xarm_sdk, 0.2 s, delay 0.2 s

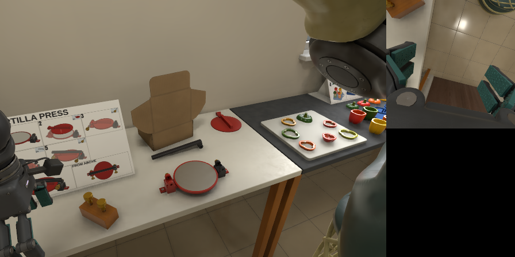R 597 -389 226, -1 0 -100, 0 100 0, 112. Base. Camera 412 -35 621, -33 -78 -53, -92 39 0
arm.set_servo_cartesian([597.1, -389.3, 225.6, -180.0, -0.3, 180.0])
arm.set_gripper_position(849)
base.move(0.0, 0.0, 0.0)

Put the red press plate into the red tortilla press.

arm.set_servo_cartesian([593.8, -390.3, 227.3, -180.0, 0.0, 180.0])
base.move(-98.6, 8.4, -10.2)
